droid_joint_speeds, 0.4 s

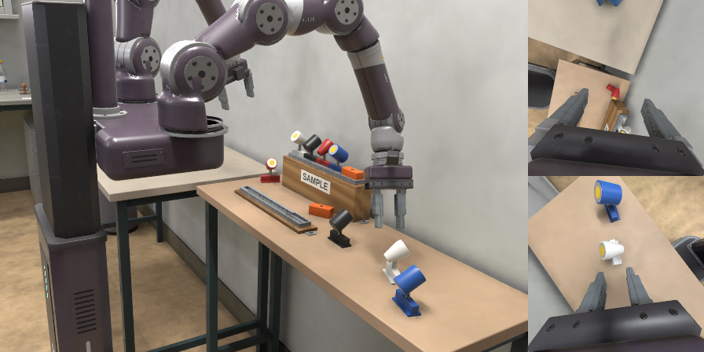R joints 7 53 17 83 -35 38 -41, 461 -315 102, -16 -34 -93, -90 44 -1, 37. L joints 27 5 40 94 0 21 -106, 444 382 276, 30 15 -94, 93 16 32, 94. Torso joints 800. Base. Camera -289 -1058 507, 48 83 -29, 87 -50 3

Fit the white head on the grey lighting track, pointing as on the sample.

[0.13, 0.32, 0.08, -0.22, -0.19, -0.16, 0.12, 0.61, 0.00, 0.00, 0.00, 0.00, 0.00, 0.00, -0.01, 0.00, 0.000, 0.000, 0.000, 0.000]
